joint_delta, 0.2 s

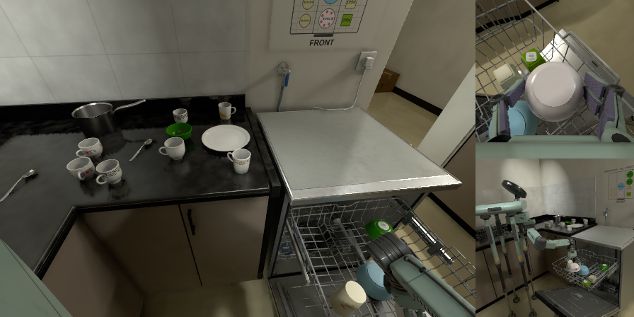R joints 77 84 -110 116 45 -102 -48, 622 -292 677, 1 -65 -76, -100 -1 0, 99. Torso joints 601. Base. Head 32 39. Camera 229 45 1342, 66 41 -63, 52 -85 0

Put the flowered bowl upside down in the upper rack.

R492463463458466522519496 B500500500
